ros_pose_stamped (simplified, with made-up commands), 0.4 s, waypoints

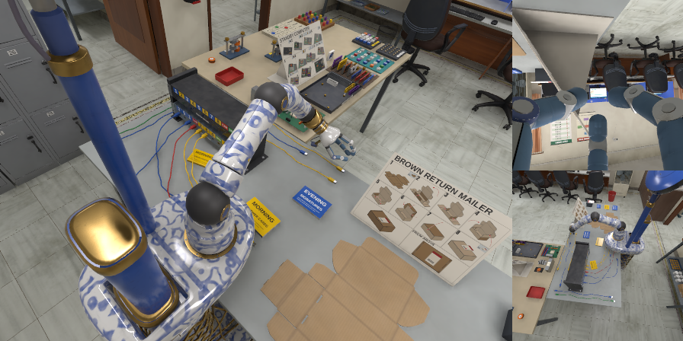R 686 -124 168, 25 -83 -50, 88 -2 47, 22, tips 0 -19 146, 17 10 147, -16 10 147. Base. Camera -170 -310 944, 51 38 -77, 67 -73 8
pose: {position: {x: 0.6861, y: -0.1238, z: 0.1682}, orientation: {x: 0.694, y: 0.517, z: -0.172, w: 0.470}}
gripper: {position: 0.0225}
thumb: {thumb_x: 0.0000, thumb_y: -0.0193, thumb_z: 0.1464}
index: {index_x: 0.0169, index_y: 0.0097, index_z: 0.1468}
middle: {middle_x: -0.0162, middle_y: 0.0097, middle_z: 0.1468}
base: {forward: 0.0000, left: 0.0000, turn_left: 0.000}

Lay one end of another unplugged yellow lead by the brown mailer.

pose: {position: {x: 0.6691, y: -0.1005, z: 0.1619}, orientation: {x: 0.793, y: 0.502, z: -0.158, w: 0.308}}
gripper: {position: 0.0228}
thumb: {thumb_x: 0.0000, thumb_y: -0.0198, thumb_z: 0.1467}
index: {index_x: 0.0176, index_y: 0.0098, index_z: 0.1465}
middle: {middle_x: -0.0162, middle_y: 0.0096, middle_z: 0.1466}
base: {forward: 0.0002, left: -0.0001, turn_left: 0.000}
